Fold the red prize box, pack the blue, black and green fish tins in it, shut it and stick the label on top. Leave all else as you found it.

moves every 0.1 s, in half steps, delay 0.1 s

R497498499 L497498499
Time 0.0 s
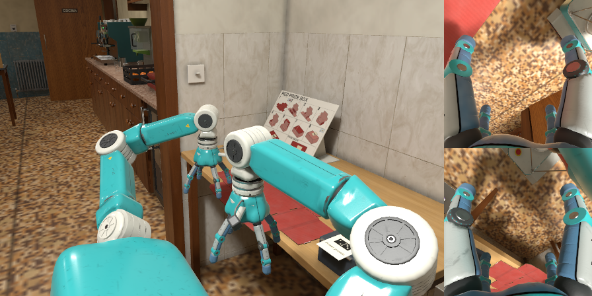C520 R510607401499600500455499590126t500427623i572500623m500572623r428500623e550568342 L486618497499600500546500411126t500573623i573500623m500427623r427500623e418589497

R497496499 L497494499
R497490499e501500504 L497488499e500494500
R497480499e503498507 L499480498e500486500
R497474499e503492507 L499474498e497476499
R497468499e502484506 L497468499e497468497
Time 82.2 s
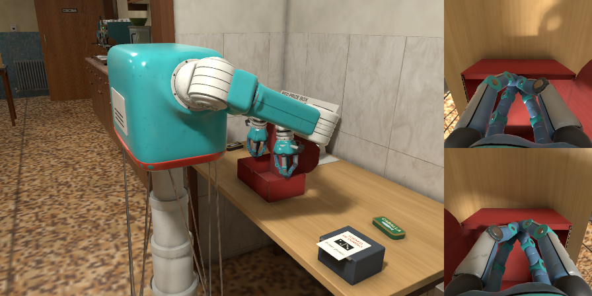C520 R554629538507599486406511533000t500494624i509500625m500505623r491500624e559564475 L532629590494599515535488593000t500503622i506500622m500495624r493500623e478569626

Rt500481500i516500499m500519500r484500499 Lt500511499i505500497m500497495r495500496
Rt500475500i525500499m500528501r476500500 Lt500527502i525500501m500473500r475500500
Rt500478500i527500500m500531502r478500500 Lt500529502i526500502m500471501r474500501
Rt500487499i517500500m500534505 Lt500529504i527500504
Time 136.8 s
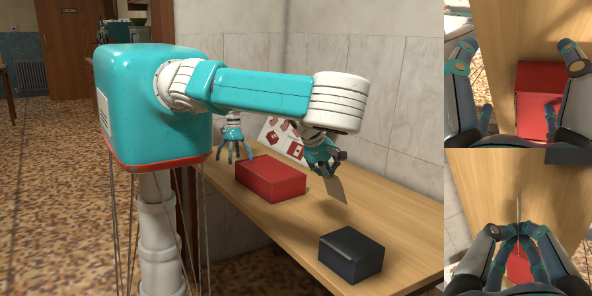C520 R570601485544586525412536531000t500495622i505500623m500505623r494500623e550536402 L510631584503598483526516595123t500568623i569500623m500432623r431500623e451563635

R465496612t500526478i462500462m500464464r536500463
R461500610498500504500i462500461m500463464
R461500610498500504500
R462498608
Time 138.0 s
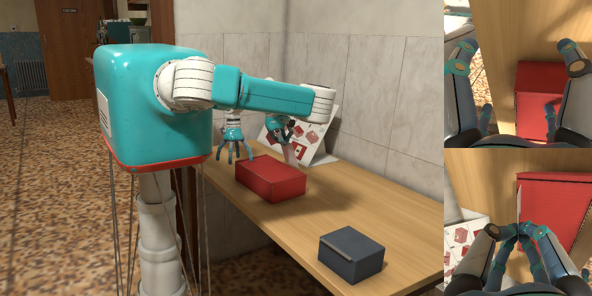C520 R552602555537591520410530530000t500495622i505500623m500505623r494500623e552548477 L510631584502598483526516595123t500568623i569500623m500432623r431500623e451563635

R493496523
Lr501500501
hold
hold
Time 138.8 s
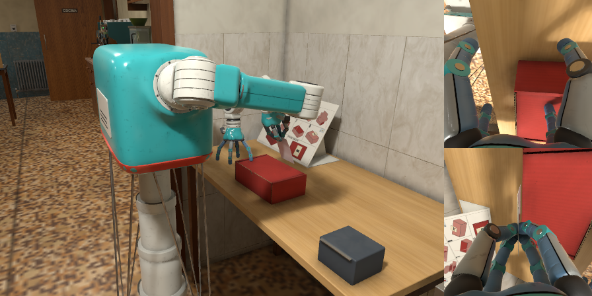C520 R549606560537590521409530530000t500495622i505500623m500505623r494500623e550551479 L511627585502599484526515595123t500568623i569500623m500432623r432500624e452561635

R450544471 L591452547529500492500
R453550473t500527477m500463462 L642454574542498487500r500500499
R464554478 L669460587552496485500
R472558484499500502500 L625480550539498488500
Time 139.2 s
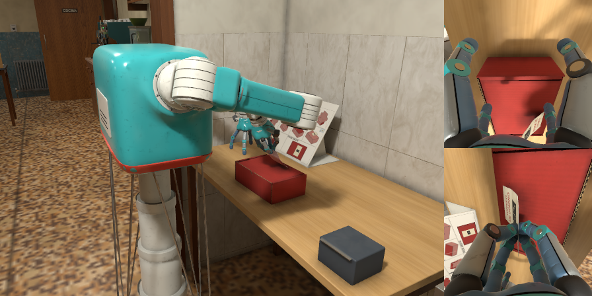C520 R540616555537590521410530530000t500495622i505500623m500505623r494500623e549558477 L533619597509599507525491596123t500568623i569500623m500432623r432500624e470553628

R479558488 L563500495r499500500
R486536493 L546516429
R493512496t500526478i462500460r535500463 L564522382
L553528401
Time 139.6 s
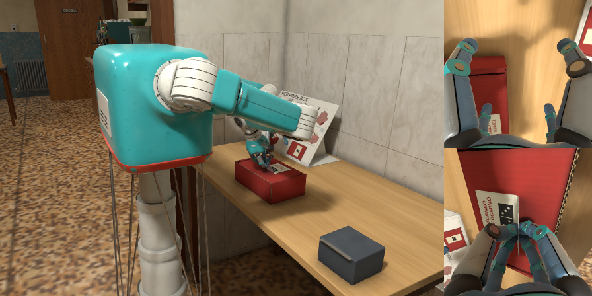C520 R537625553537591521409530530000t500495622i505500623m500505623r494500623e547563477 L550620592513597519524479595123t500568623i569500623m500432623r431500623e483555612

L519534461
R497498501500500500500 L498524499
L495510502
hold
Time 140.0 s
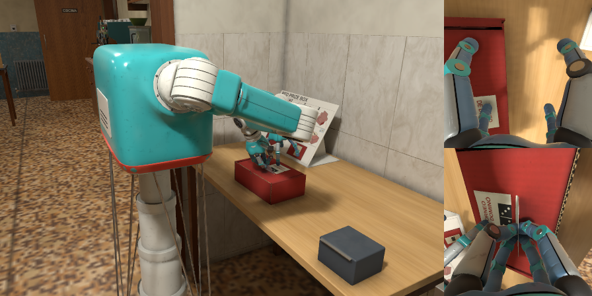C520 R537626552537591521409530530000t500495622i505500623m500505623r494500623e547563476 L555625583513597519524478595124t500568623i569500623m500431623r431500623e486558607

L498504499
hold
hold
Rt500521484i466500469m500467470r531500472
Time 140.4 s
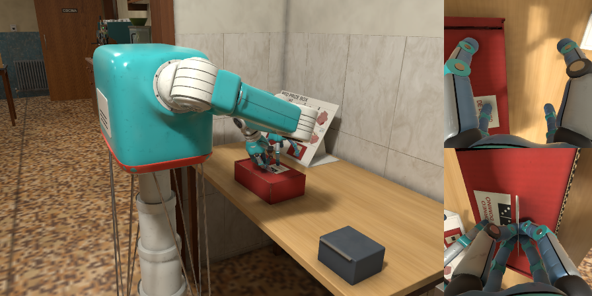C520 R537626552537591521409530530000t500495622i505500623m500505623r494500623e547563477 L556625583513597518525479595123t500568623i569500623m500432623r431500623e486558607

Rt500509495i485500491m500485491r514500492
Rt500499500i501500500m500501500r499500500 Lm500499501
Rt500498500i502500500m500502500r498500500
Rt500497499i503500499m500503499r497500499
Rt500497499i504500499m500503499r497500499
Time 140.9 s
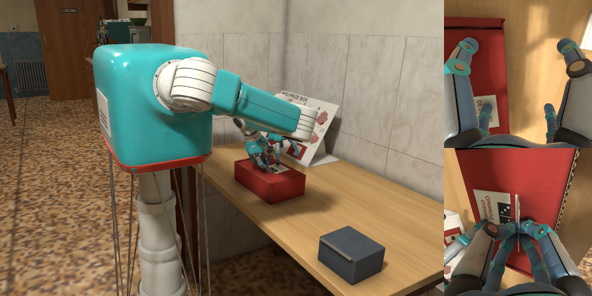C520 R537626553537591521409530530004t500491622i508500623m500509623r491500623e547563477 L556625583513597518525479595124t500568623i569500623m500431624r431500623e486558607

Rt500488500i513500499m500512499r490500500
R501496498t500480501i524500499m500522499r482500501
Rt500479501i532500498m500524500r479500501
Ri529500497m500516500
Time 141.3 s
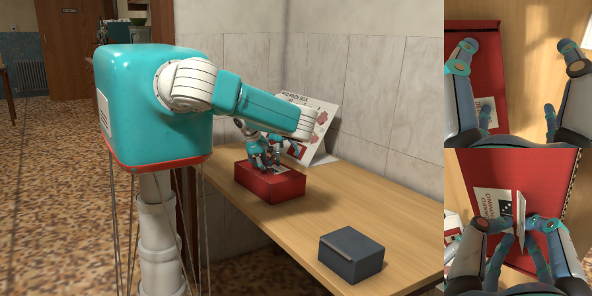C520 R537626553536591521409530530038t500474623i525500622m500525622r477500623e547563477 L556625583513598518525479595126t500568623i569500623m500426622r431500623e486558607

Ri523500497m500507501r490500500 Lm500506502
Ri515500498 Lm500508502
Ri509500500 Lm500510502
Ri504500501 Lm500510503
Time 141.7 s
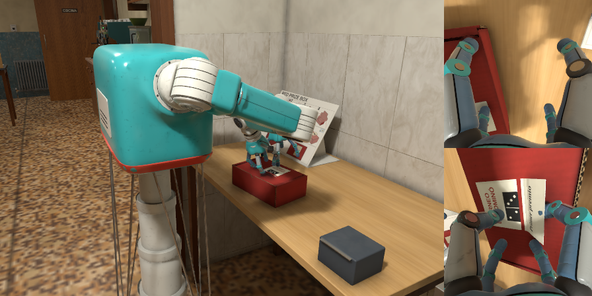C520 R537626553537591521409530530052t500467623i543500620m500533623r468500623e547563477 L556625583513598518525479595126t500568623i569500623m500426621r431500623e486558607

Ri502500502 Lm500510503
R499496497i499500503 Lm500510503
R497496496i497500503 Lm500511503
R487496491i495500503 Lm500511503
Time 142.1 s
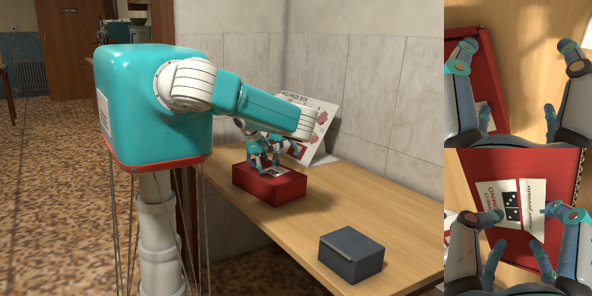C520 R536625552537591521409530530052t500467623i542500623m500533623r467500623e547563477 L556625583513598518525479595126t500568623i569500623m500429622r431500623e486558607

R474498485i493500502 Lm500511503
R465494481495500511500i493500500 Lm500511504
R469488482488500521500i494500499
R480476490485500526500i496500499 Lm500511503
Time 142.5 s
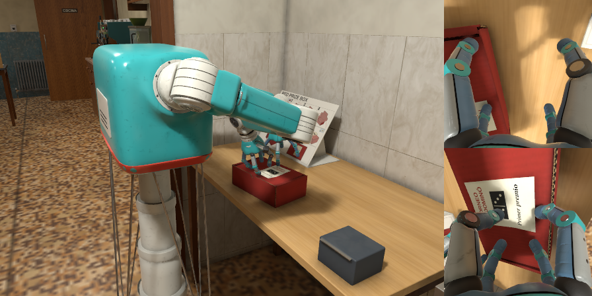C520 R530624549530594517407524529052t500467623i535500624m500533623r467500623e547563476 L556625583513598518525479595124t500568623i569500623m500431623r431500623e486558607

R493468496486500524500
R498474499490500515500
Ri499500500 Lm500510503
R500496500499500502500 Lm500509503
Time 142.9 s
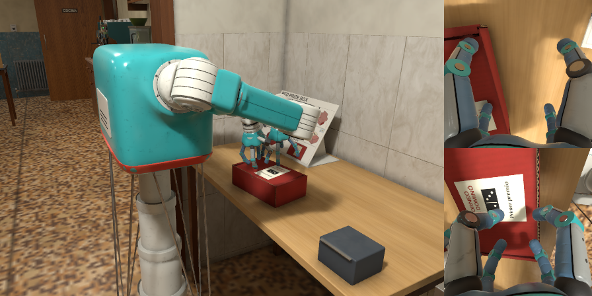C520 R529620548518598511405515528052t500467623i533500623m500533623r467500623e548561476 L556625582513598518525480595123t500568623i569500623m500432623r431500623e486558607

R500498500
R503500499499498502500 L495500506
R519504489494488508500 L481466520m500508503
R538508481488478516500 L464428536m500507502e476458557
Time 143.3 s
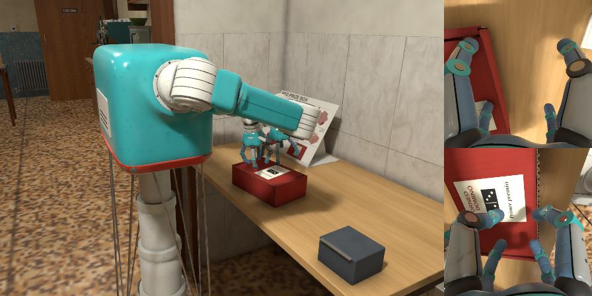C520 R531621547515598509404513524052t500467623i533500623m500533623r467500623e548561475 L554623584513597518524479595117t500568623i569500623m500438625r431500623e485557609

R544514493488482521500 L438420550m500497499
R537520511489492517500 L410442556m500493498
R519524516493498510500 L388472547494496499500m500492498
R507524508 L378488531487494496500m500495498
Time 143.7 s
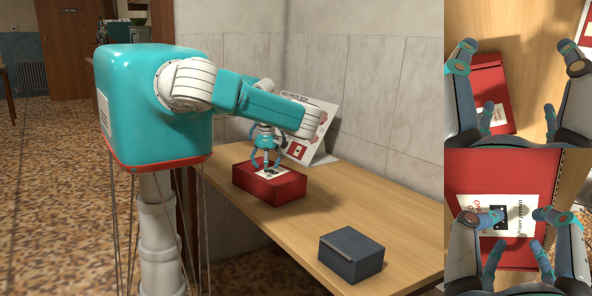C520 R538625548502600502401502515052t500467623i533500623m500533623r467500623e548561476 L537611595514598517523480595121t500568623i569500623m500434624r431500623e471550627

R500524500 L373496518484494497500
R498522499 L372498515484492497500
R498514499 L372498515483492498500
R500504500 L377500515483494498500
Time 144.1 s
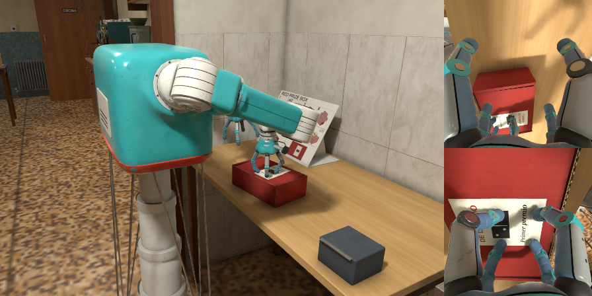C520 R538630548502600502401502515051t500467623i533500623m500532623r468500623e547563476 L510611598516599506517491598123t500568623i569500623m500432623r431500623e446549641

R510504507 L420498508489496499500
R522504518 L470498503496498500500
R533504523
R535502524
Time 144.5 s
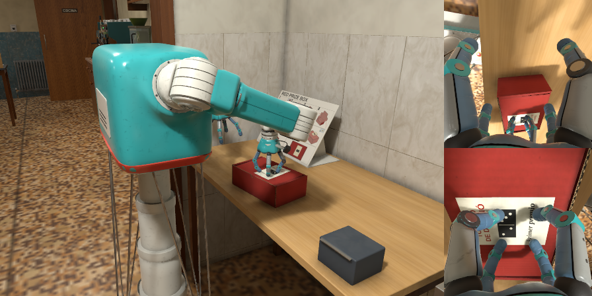C520 R543629551502600502401502515050t500469623i534500623m500533623r468500623e546562479 L500611599517599501516496599123t500568623i569500623m500432623r431500623e435547644

R533502523
R530504521i498500501r499500500
R521504512t500498501m500501500
R511504505
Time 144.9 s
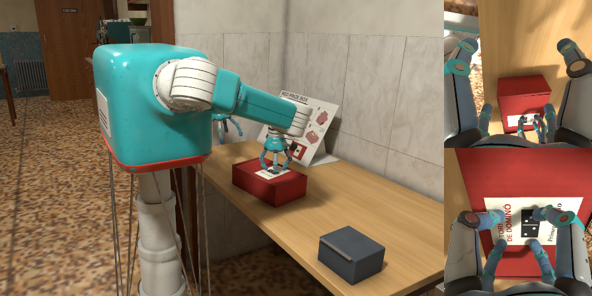C520 R548629555502600502401502515051t500468623i534500623m500533623r467500623e544561483 L500611599516599501516496599123t500568623i569500623m500432623r431500623e436547644

Rt500498501
hold
Rt500497500i497500500m500499500
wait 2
Rt500498501
R503480499t500490501i506500501m500509500r492500500
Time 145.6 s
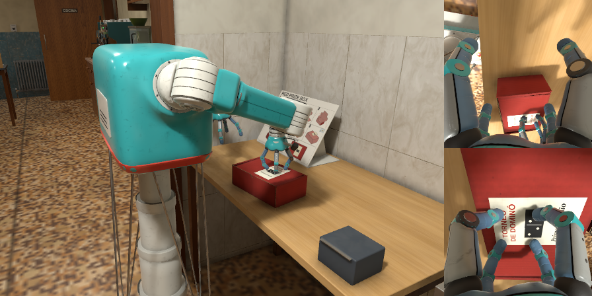C520 R548629555502600502401502515053t500466623i533500623m500533623r467500623e544561483 L500611599516599501516496599123t500568623i569500623m500432623r431500623e436547644

R501426498t500479500i517500500m500520499r484500500
R509402478503500499500t500483499m500517500r484500500
R525432430505500498500t500492499i512500499m500511500r489500500e555468420
R543470390508500497500m500503500
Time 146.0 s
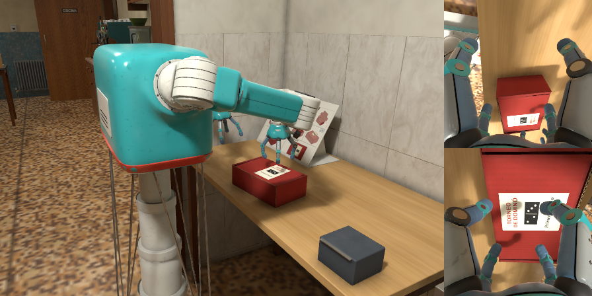C520 R551615549503600504401503515087t500448623i548500623m500549623r452500623e551554475 L500611600516599501516496599123t500568623i569500623m500432623r431500623e436547644

R551486374510500498500t500502500
R550490375509498500500
R549490377507498499500
R550490375508500497500
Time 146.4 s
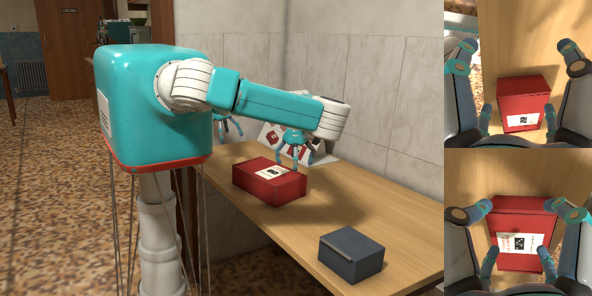C520 R563613519505599512401503515086t500450623i550500623m500550623r451500623e559553445 L500611600516599501516496599123t500568623i569500623m500432623r431500623e436547644

R550490375508500497500
R539492399505500498500
R519492447503500499500
hold
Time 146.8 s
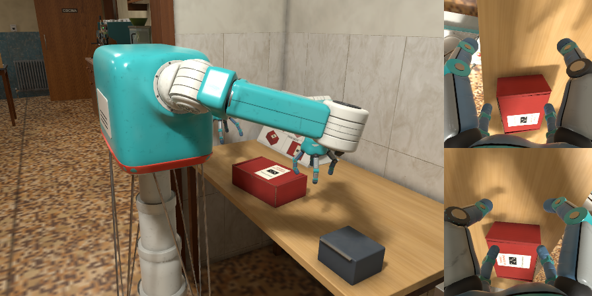C520 R570611502506599515401504515086t500450623i550500623m500550623r451500623e557550423 L500611599516599501516496599123t500568623i569500623m500432623r431500623e436547644

hold
hold
R468512542487500503500
R436524589475500506500
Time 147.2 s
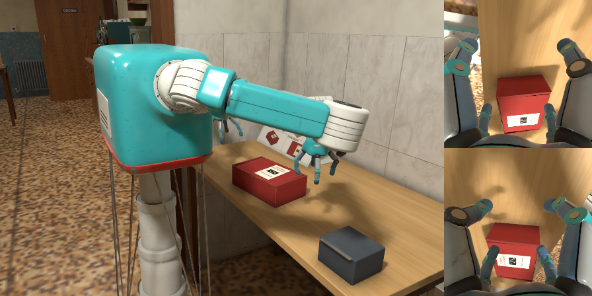C520 R565613508504599510401503515086t500450623i550500623m500550623r451500623e558551428 L500611599516599502516496599123t500568623i569500623m500432623r431500623e436547644

R422528613469500505500
R426530611469500505500
R432540602473500505500
R443550593479500503500
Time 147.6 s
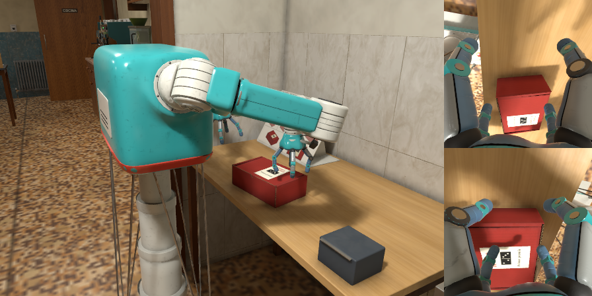C520 R552620528501600490401502514086t500450623i550500623m500550623r451500623e555556462 L500611599516599501516496599123t500568623i569500623m500432623r431500623e436547644

R469544558
R493532523
R513516506
R517504511500500500500
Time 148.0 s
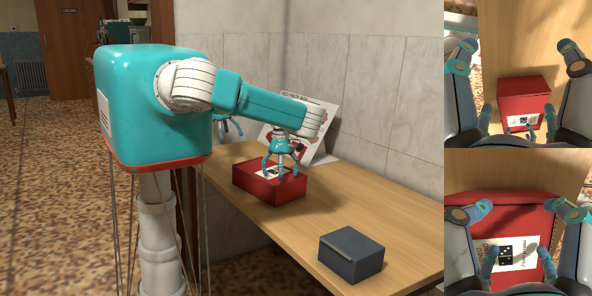C520 R549628536500599485401502514086t500450623i550500623m500550623r452500623e550560473 L500611599516599501516496599123t500568623i569500623m500432623r431500623e436547644

R522500515
R523500516r497500500
R524500514r495500500
R520500514
